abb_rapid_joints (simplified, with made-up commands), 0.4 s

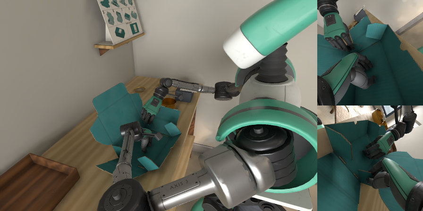R joints 42 41 -35 105 73 -72 -65, 511 -117 62, 37 1 -93, -9 100 -3, 0, tips 14 41 124, 20 55 126, 4 53 125, -13 50 122, -27 51 109. L joints 75 43 -86 103 85 -47 -25, 454 18 16, 1 -1 -100, -18 98 -1, 29, tips 16 -29 122, 22 -71 124, 5 -73 125, -12 -76 122, -28 -78 110. Torso joints 217. Base. Camera 125 541 628, 38 -76 -52, -90 -44 -1
T_ROB_R: MoveAbsJ [41.5,40.9,-34.9,105.4,73.1,-71.6,-65.1], v10, fine, tool0;
T_ROB_R: g_MoveTo 0.0;
T_ROB_R: Set_thumb [13.7,40.7,124.3];
T_ROB_R: Set_index [20.4,54.5,125.8];
T_ROB_R: Set_middle [4.3,52.8,124.8];
T_ROB_R: Set_ring [-12.5,49.5,121.7];
T_ROB_R: Set_little [-27.1,51.2,109.5];
T_ROB_L: MoveAbsJ [75.0,42.5,-85.7,103.1,85.2,-47.0,-25.4], v10, fine, tool0;
T_ROB_L: g_MoveTo 28.5;
T_ROB_L: Set_thumb [15.9,-28.5,122.5];
T_ROB_L: Set_index [21.5,-71.2,124.3];
T_ROB_L: Set_middle [4.5,-72.9,124.5];
T_ROB_L: Set_ring [-12.2,-75.7,121.5];
T_ROB_L: Set_little [-27.6,-77.6,109.7];
Set_torso [216.9];
Set_base [0.0,0.0,0.0];

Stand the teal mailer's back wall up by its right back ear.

T_ROB_R: MoveAbsJ [37.4,42.2,-35.2,107.3,71.2,-67.3,-66.6], v60, fine, tool0;
T_ROB_R: Set_thumb [18.7,60.7,116.3];
T_ROB_R: Set_index [19.9,41.8,120.7];
T_ROB_R: Set_middle [4.4,50.6,124.0];
T_ROB_R: Set_ring [-12.1,47.5,120.8];
T_ROB_L: MoveAbsJ [74.3,41.9,-86.4,101.3,85.0,-46.9,-26.4], v30, fine, tool0;
T_ROB_L: g_MoveTo 40.7;
T_ROB_L: Set_thumb [15.0,-19.3,124.4];
T_ROB_L: Set_index [20.8,-73.9,125.3];
T_ROB_L: Set_middle [4.2,-74.3,125.5];
T_ROB_L: Set_ring [-12.1,-75.8,121.5];
T_ROB_L: Set_little [-27.7,-77.7,109.7];
Set_torso [215.9];
Set_base [0.1,0.1,0.0];
